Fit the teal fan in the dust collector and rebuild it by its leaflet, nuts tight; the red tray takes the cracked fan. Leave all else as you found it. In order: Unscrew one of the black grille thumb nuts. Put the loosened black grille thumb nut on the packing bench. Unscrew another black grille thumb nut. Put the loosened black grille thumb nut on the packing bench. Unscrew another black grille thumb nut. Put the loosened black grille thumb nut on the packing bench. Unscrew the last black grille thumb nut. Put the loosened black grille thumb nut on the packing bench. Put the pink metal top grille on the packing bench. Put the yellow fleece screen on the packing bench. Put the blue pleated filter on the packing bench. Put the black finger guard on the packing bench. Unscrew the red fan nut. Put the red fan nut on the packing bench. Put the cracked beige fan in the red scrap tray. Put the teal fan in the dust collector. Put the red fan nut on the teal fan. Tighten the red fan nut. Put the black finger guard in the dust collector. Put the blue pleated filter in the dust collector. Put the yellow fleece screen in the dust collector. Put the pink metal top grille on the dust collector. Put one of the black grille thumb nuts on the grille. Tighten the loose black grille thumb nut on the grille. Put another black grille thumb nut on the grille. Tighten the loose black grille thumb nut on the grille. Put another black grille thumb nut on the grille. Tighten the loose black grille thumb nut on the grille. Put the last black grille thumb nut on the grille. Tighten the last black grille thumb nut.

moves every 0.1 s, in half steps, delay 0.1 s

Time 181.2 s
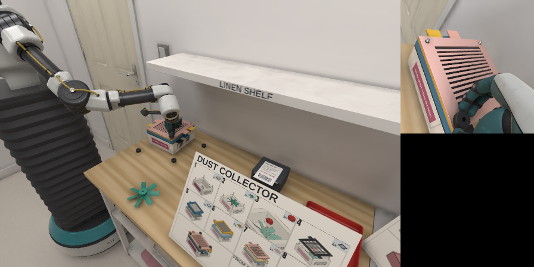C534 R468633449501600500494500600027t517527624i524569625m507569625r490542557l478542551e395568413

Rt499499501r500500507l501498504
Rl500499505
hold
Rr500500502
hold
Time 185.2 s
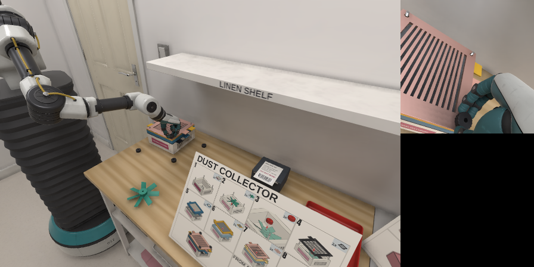C534 R467633449500600499574501567016t516532624i524564625m507564625r490540559l478541553e381566395

R503496499502434501500r499501499l500501498
R503496499500430500500
R503494499500424500500t499520493r499501499
R503496499499418502500t499518493i499491497m500490496
R502494501501436503500t499508498i500496499m500495499
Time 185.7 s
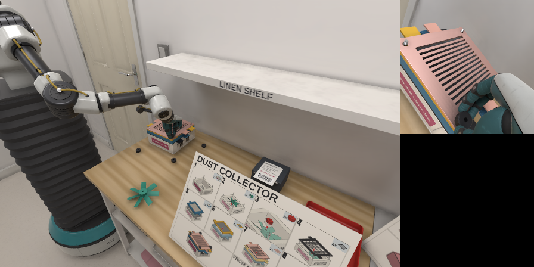C534 R467633449500600499515501599016t516533624i523564625m506564625r490542556l478542551e390566403

R501494503502468501500t500499500i499500500m500501500
R500494500500514500500t500498500i500503500m500503500r500500501
R498496499498554499500t499496500i499505500m500505500
R496496499498578499500t499493500i500506500m500506500r500500503l501499503
R495494502500578500500t499493500i500506500m500503500r500499504l500499503
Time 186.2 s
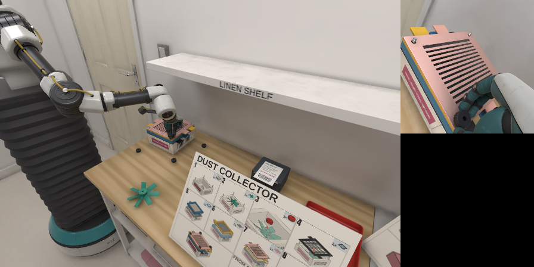C534 R467633449500600499518501598024t516529624i523568625m506568625r490542557l478542551e392567407

R494494504503572499500t499496500i500503500r500499503l501498506
R496496505501566498500i500499500r500499506l500499503
R496498505500566500500i500497500
R498498506500566500500r500500504l500500502
R499498504501566498500r500500502
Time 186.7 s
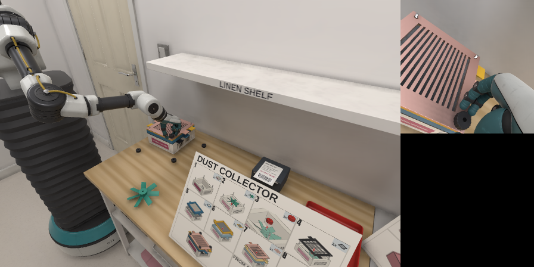C534 R467633449499600499568501574032t515524624i523571625m506570625r490540563l478540556e383565395

R499496504501568498500r500500502
R497498503500580500500l500500502
R499498504498594499500
R499498502498606499500
R500498504498612499500l501499501
